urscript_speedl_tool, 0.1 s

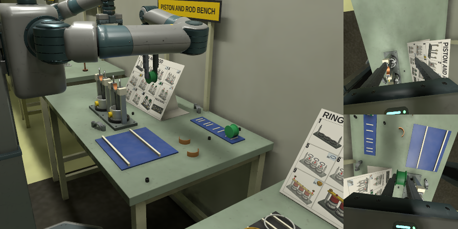R -89 349 1311, 1 100 1, -83 1 -56, 33. L -324 275 1632, 0 100 0, 82 0 58, 100. Base. Camera 604, 0 38 92, 100 -1 0

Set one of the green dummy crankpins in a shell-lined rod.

speedl(in_tool([-0.160, 0.179, -0.115, 0.00, 0.00, 0.00]), a=5) # right
rq_move(208) # right
speedl(in_tool([0.000, 0.000, 0.000, 0.00, 0.00, 0.00]), a=5) # left
rq_move(56) # left
set_base([0.000, 0.000, 0.00])
